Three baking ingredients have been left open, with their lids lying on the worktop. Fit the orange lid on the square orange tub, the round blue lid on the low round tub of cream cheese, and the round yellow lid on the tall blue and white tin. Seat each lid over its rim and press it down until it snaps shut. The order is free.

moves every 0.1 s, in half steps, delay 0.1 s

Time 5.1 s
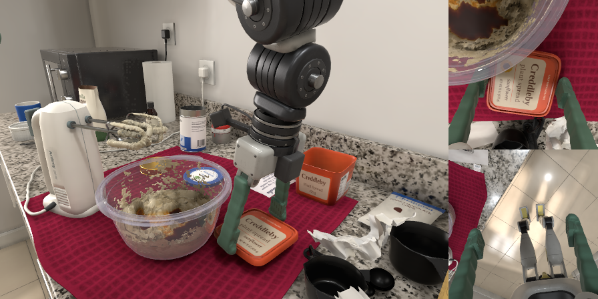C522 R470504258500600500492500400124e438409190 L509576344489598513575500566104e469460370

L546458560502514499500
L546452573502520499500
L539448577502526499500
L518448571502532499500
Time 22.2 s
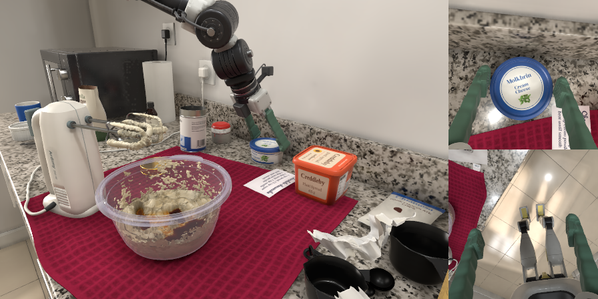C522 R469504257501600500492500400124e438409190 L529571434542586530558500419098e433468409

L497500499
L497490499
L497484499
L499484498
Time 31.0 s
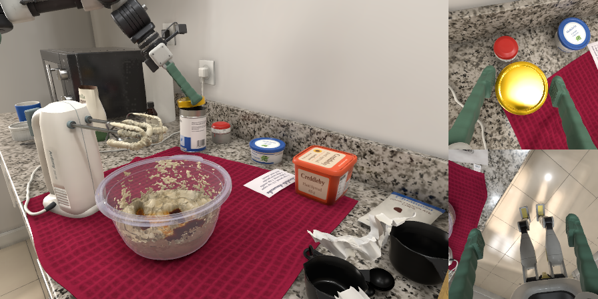C522 R470504258500600500492500400124e438409190 L476546455557581512527495404084e364489420

L506512499e505506502
L508506503499500503500e515498504
L508510503496500515500
L504516500492500526500
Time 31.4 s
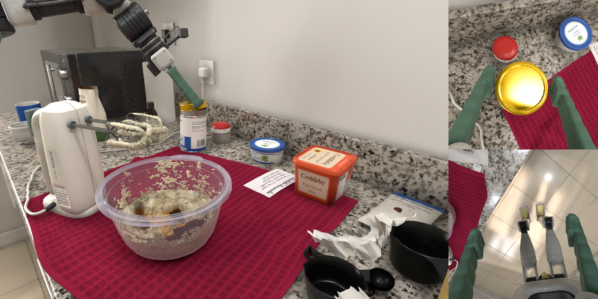C522 R470504258500600500492500400124e438409190 L477548455556582511526495404084e365491420

L504516498494500520500
L500514500500500509500
L497510499
L497508499
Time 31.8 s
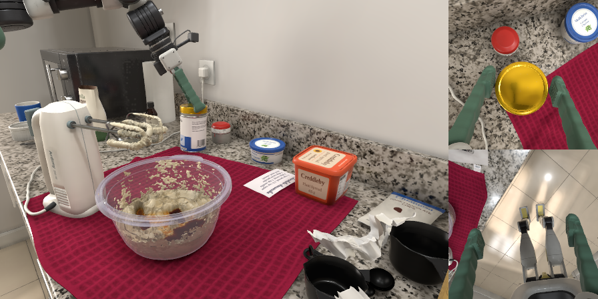C522 R470504258500600500492500400124e438409190 L478551455546589508527495404084e375486422

hold
L500504500
hold
hold
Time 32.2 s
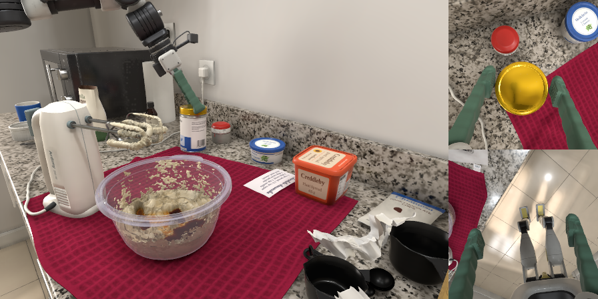C522 R470504258500600500492500400124e438409190 L478552455546588509527496404084e375487422

L501510502
L503516501
L504522503
L504528503
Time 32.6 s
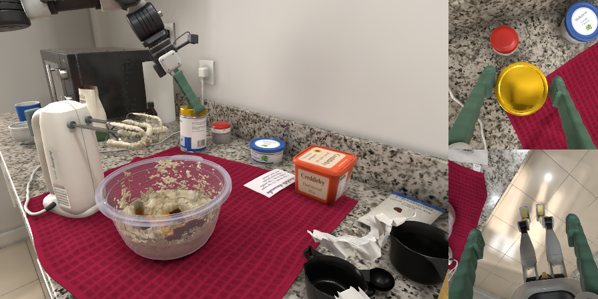C522 R470504258500600500492500400124e438409190 L478552454546588509527496404084e375487422

L502528504
L501520506
L498504505
L495490504
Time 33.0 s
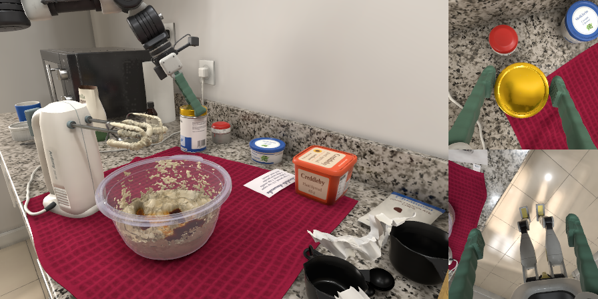C522 R470504258500600500492500400124e438409190 L478554454546588508526495404084e375487422

L496480502
L497478499
L499484498
hold
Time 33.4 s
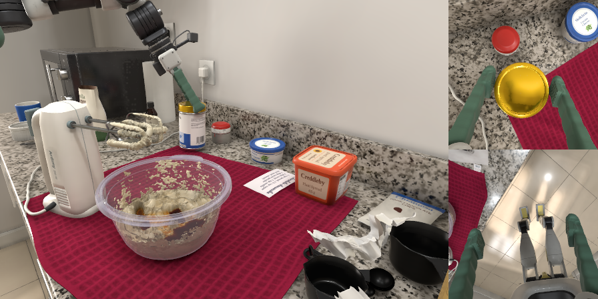C522 R470504258500600500492500400124e438409190 L477551455546588509527496404084e375487422

L500496500
hold
hold
hold
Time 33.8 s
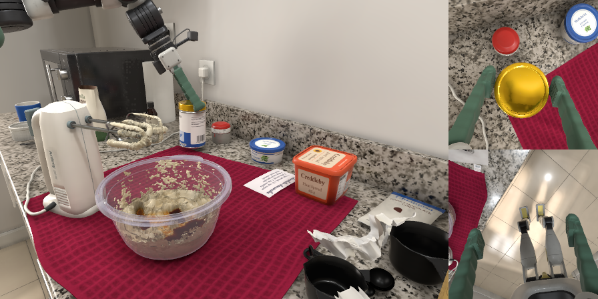C522 R470504258500600500492500400124e438409190 L478550455546588509527496404084e375487422

L499510498
L499522498500500500540
L500518500
L500508500
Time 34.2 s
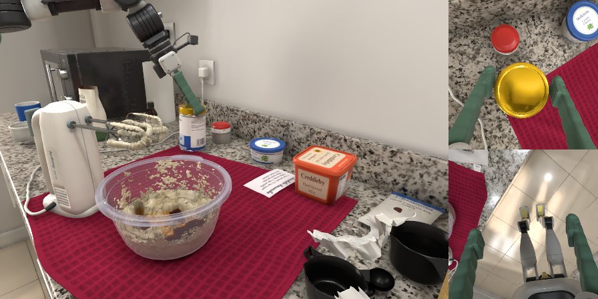C522 R470504258500600500492500400124e438409190 L478553455546588509527496404085e375487422

hold
hold
L500490500
L498478501
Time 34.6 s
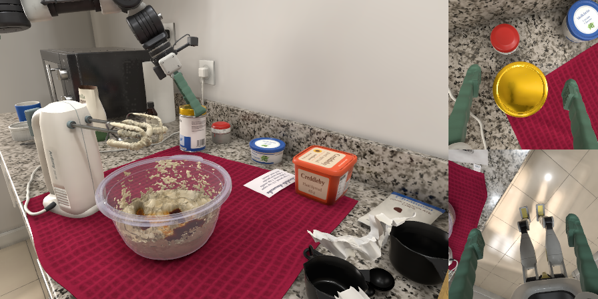C522 R470504258500600500492500400124e438409190 L477554455546588509527496404124e374487422

L496458495
L489442485
L477436471
L470438459e478492500
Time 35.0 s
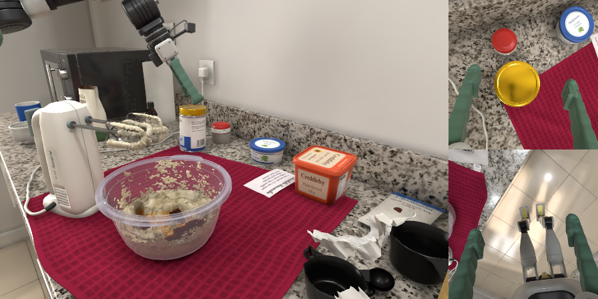C522 R470504258500600500492500400124e438409190 L476543453546588509527495404124e374487422

Re499498498 L472446460e475474499
L477454466e479460497
L483464473e481464498
L489474481e490474498
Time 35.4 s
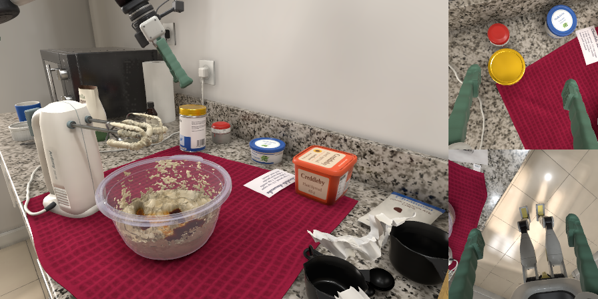C522 R470504258500600500492500400124e438409190 L470532445546588509527496404124e368483421

L495486489e497486499
Le500496500
hold
hold
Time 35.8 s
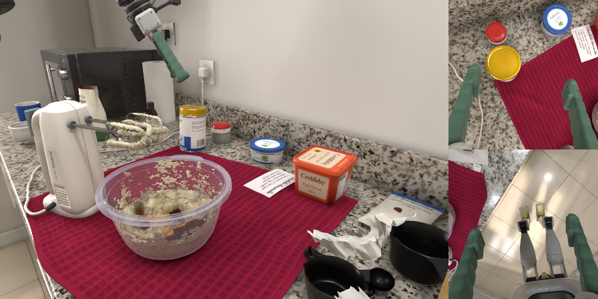C522 R470504258500600500492500400124e438408190 L469529443546588509527496404124e367479421

hold
hold
hold
hold
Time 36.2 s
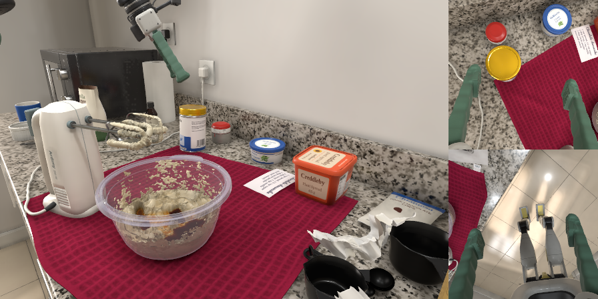C522 R470504258500600500492500400124e438408190 L469529443546588509527495404124e367479421

hold
hold
hold
hold
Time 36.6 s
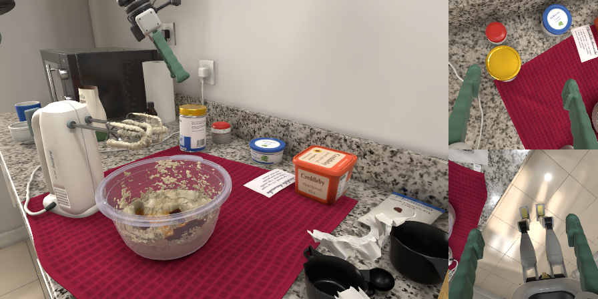C522 R470504258500600500492500400124e438408190 L469529443546588509527495404124e367479421

done
